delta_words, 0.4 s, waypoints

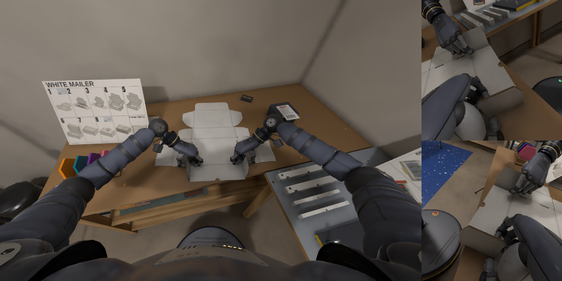R 144 572 307, 2 94 -34, -100 0 -5, 19, tips 17 23 106, 17 71 108, 6 43 73, -10 40 63, -22 39 58. L -91 571 294, 2 94 -34, -100 0 -5, 18, tips 17 -24 106, 17 -70 108, 7 -44 73, -10 -40 64, -21 -39 58. Base. Head 1 52. Camera 586, 0 79 62, 100 0 0

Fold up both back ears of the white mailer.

R right 1 up 36 away 6 tipaway 4 open 1t500500500i500500500m500500500r500500503l500500501 L left 3 up 35 away 6 tipaway 4 open 1t500500500i500500499m500500500r500500502l500500502 B500500500
